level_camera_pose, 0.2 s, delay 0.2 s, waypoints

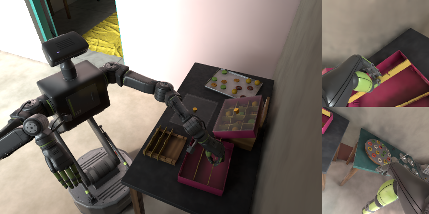R -357 816 505, 0 100 0, 69 0 -73, 96, tips 15 -12 123, 21 106 124, 4 106 125, -13 107 122, -28 104 102. L 227 963 639, 7 100 0, -93 6 36, 0, tips 15 -40 124, 24 -54 126, 7 -54 126, -10 -43 56, -22 -42 51. Base. Camera 1053, -1 69 72, 100 2 0
R411704376500600500569500427096t500500500i500500500m500500500r500500500l500500500 L557741410507600500407506536000t500500500i500500500m500500500r500500500l500500500 B500500500

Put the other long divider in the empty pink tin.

L557742410507600500407506537000t501489496i499506498m499506497r501501501l501501501
